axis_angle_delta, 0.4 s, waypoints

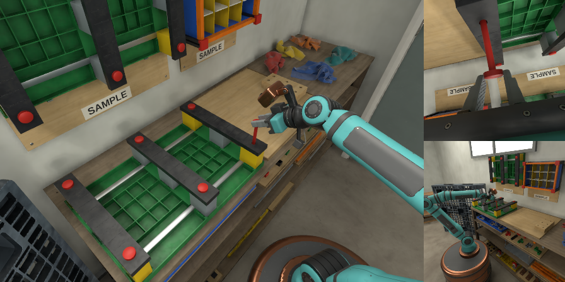R 478 -56 230, 81 9 -58, -11 99 0, 30. Camera 88 510 788, 53 -48 -70, -67 -74 1

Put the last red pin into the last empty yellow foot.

position: -0.1 -0.1 -5.7; rotation: -0.15 -0.98 -0.14 0.1; gripper: 2.1
